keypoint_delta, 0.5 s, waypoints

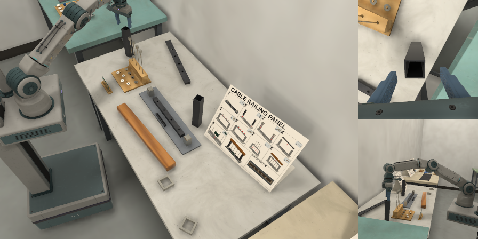R -327 993 1547, 0 100 1, -86 -1 51, 72. Base. Camera 1220, 0 77 63, 100 0 0

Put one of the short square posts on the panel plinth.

R504534497488500499514501499 B500500500
